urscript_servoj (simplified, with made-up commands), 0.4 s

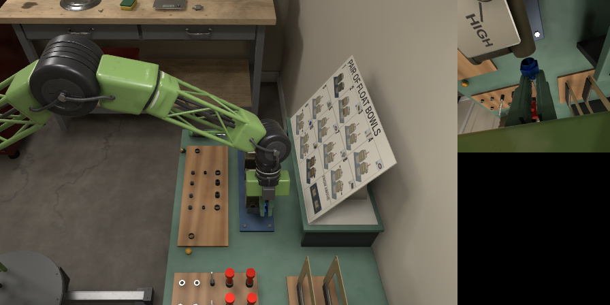R joints 1 55 67 -18 58 102, 1068 -78 987, 1 -26 -96, 100 -6 2, 9. Torso joints 689. Base. Camera 924 -621 1866, 5 66 -75, 100 -6 1
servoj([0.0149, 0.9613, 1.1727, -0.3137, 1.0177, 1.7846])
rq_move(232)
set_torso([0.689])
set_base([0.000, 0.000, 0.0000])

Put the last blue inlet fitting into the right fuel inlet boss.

servoj([0.0032, 0.9660, 1.1667, -0.3219, 1.0280, 1.8074])
rq_move(255)
